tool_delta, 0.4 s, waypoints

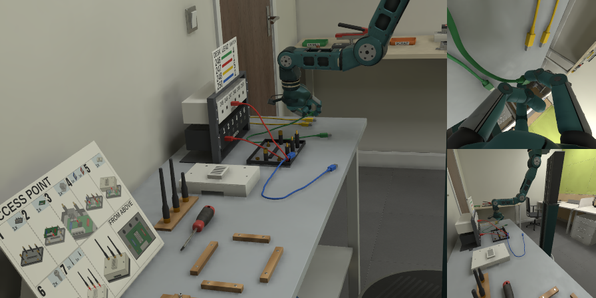R 245 692 2201, 48 74 47, 57 -67 48, 23, tips 0 30 106, 13 8 149, -12 7 149. Base. Camera 1556, -3 34 94, 100 8 0

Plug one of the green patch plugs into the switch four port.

R519500489502549449485t500500501i483490489m516490489 B500500500
